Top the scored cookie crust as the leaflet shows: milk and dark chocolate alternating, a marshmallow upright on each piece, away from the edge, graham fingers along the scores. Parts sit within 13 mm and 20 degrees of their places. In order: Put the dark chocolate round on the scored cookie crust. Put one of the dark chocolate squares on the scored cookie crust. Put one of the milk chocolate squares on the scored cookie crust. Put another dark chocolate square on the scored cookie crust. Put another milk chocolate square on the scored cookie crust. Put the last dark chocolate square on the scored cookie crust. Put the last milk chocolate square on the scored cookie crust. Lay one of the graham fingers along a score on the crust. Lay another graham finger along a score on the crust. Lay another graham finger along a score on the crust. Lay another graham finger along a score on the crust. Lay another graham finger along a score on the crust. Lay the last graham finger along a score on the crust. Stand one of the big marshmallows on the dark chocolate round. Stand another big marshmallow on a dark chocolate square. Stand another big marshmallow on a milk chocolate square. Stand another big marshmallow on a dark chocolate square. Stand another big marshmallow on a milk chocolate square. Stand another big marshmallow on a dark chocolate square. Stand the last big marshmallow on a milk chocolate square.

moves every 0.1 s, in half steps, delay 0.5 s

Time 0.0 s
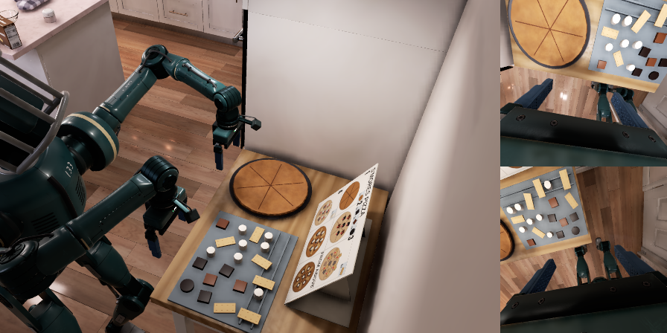C545 R461715400501600500460500408110e407674350 L494732490500600501460500408110e438678539

hold
Le496490496
Le493476491
Le489466487
Le488462483
Le488464481
R498500498 L498500502
R493502493500504502500 L496500504498498500500
R482506482500510502500 L487500511498494500500e485500512
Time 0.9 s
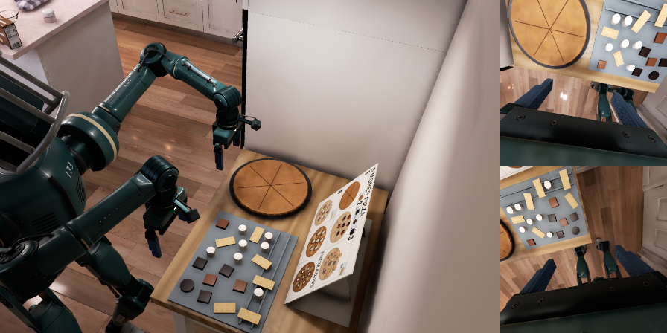C545 R461715400501600500460500408110e407674350 L494732490499600501460500408110e437676538

R469512469500514500500 L474500517500490500500e476502522
R455516449500522500500 L459498526500484500500
R440522436500530500500 L450500537500480500500
R431526427500536500500 L443500544500478500500
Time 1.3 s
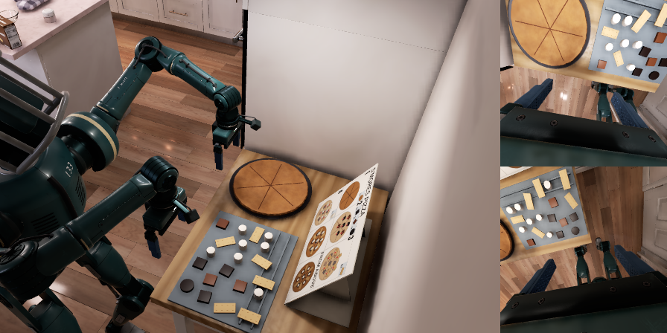C545 R461715399501600500459500409110e407674349 L493732490500600501460500408110e435669535

R428526422500538500500 L439500546502476500500
R426526420500538502500e419510427 L435500544502476500500e439530544
R426528420500538502500e414512433 L435500544502476502500e432518535
R426528420500538502500e412520439 L435500546500474502500e423502524
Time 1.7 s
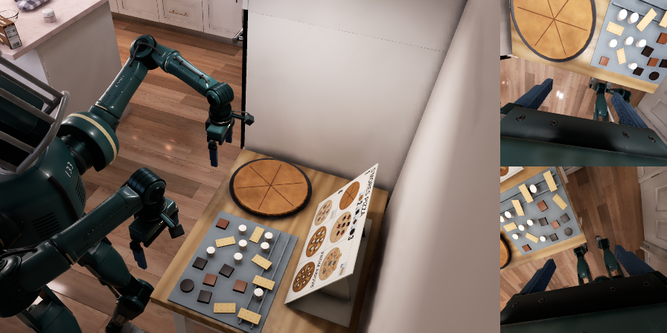C545 R452719389500600500445500417110e399675337 L486732495500600500470500404110e428672543

R426528420500538502500e407526442 L437500548500474502500
R428526420500536502500e407530450 L439500546502476500500
R431526427500534502500 L441498542502476500500
R444522438500530502500 L450500535502480502500
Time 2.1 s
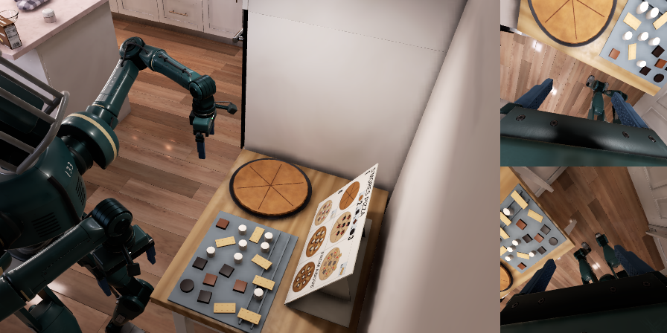C545 R436725372500600500424500435110e382677321 L473732504500600500487500401110e415679553

R457516453498522500500 L461500528500486502500
R471510469498514500500 L476500520500490502500
R482506480498508502500 L487500513
R493502491500504502500 L493500505502498500500
